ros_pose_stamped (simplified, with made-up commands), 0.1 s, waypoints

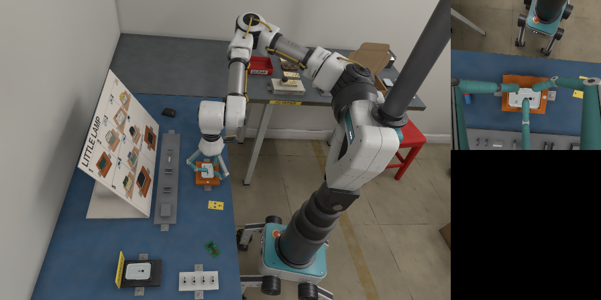R 439 -18 5, -9 -2 -100, 21 98 -4, 28, tips 0 -21 167, 18 10 167, -18 10 168. Base. Camera 393 627 864, 1 -67 -74, -98 -15 12
pose: {position: {x: 0.4393, y: -0.0176, z: 0.0046}, orientation: {x: -0.106, y: -0.993, z: 0.016, w: 0.041}}
gripper: {position: 0.0281}
thumb: {thumb_x: 0.0000, thumb_y: -0.0207, thumb_z: 0.1675}
index: {index_x: 0.0175, index_y: 0.0102, index_z: 0.1672}
middle: {middle_x: -0.0178, middle_y: 0.0099, middle_z: 0.1679}
base: {forward: 0.0000, left: 0.0000, turn_left: 0.000}

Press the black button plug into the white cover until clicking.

pose: {position: {x: 0.4399, y: -0.0176, z: 0.0046}, orientation: {x: -0.106, y: -0.993, z: 0.016, w: 0.041}}
thumb: {thumb_x: 0.0000, thumb_y: -0.0207, thumb_z: 0.1674}
index: {index_x: 0.0176, index_y: 0.0102, index_z: 0.1671}
middle: {middle_x: -0.0179, middle_y: 0.0100, middle_z: 0.1678}
base: {forward: 0.0000, left: 0.0005, turn_left: 0.000}
